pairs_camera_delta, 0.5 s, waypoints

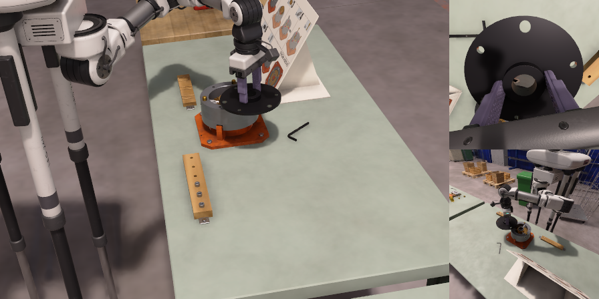R 66 -147 1701, 7 83 55, -55 49 -68, 55. Base. Camera 976, -6 -83 -55

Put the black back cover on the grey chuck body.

position x=-62 y=-14 z=+42 rotation rx=-0.3 ry=-3.8 rz=-2.6 grip=-10 | base forward=+0 left=+0 turn_left=+0.0
